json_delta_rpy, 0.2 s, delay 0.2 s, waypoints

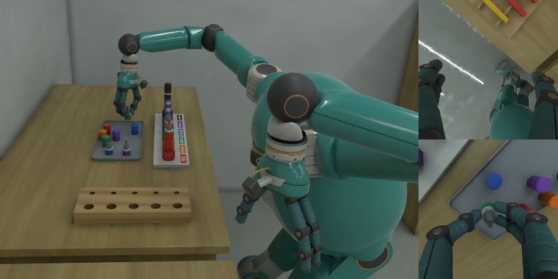R 520 -439 71, 3 2 -100, 65 76 4, 16, tips 0 -17 145, 12 15 147, -12 16 146. L 239 498 215, 0 0 -100, 57 -82 0, 126, tips 0 75 145, 12 -74 147, -12 -74 147. Base. Camera 434 1098 653, -12 -91 -40, -99 11 5

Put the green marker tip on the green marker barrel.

{"right": {"position": {"x": -34.7, "y": 30.0, "z": 34.5}, "rotation": {"roll": 0.6, "pitch": 0.5, "yaw": 39.6}, "grip": 0.01, "thumb": {"thumb_x": 0.0, "thumb_y": 10.5, "thumb_z": -4.0}, "index": {"index_x": 0.0, "index_y": -8.5, "index_z": -3.0}, "middle": {"middle_x": 0.0, "middle_y": -9.5, "middle_z": -3.0}}, "left": {"position": {"x": 0.8, "y": 0.1, "z": -0.2}}, "base": {"forward": 0.2, "left": 0.3, "turn_left": 0.0}}
